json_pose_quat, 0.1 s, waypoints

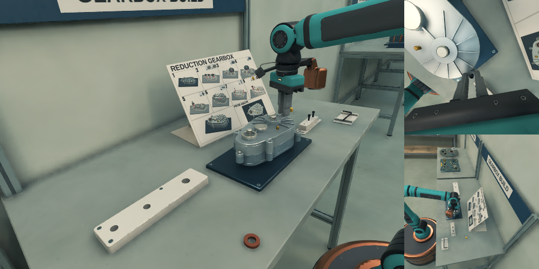R 476 -81 102, 0 0 -100, 86 -51 0, 15. Camera 181 633 382, 62 -66 -42, -75 -65 -8
{"arm": {"position": [0.476, -0.081, 0.102], "rotation": [0.000, 0.870, 0.494, 0.001], "gripper": 0.015}}

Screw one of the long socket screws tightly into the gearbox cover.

{"arm": {"rotation": [-0.001, 0.587, 0.809, 0.000]}}
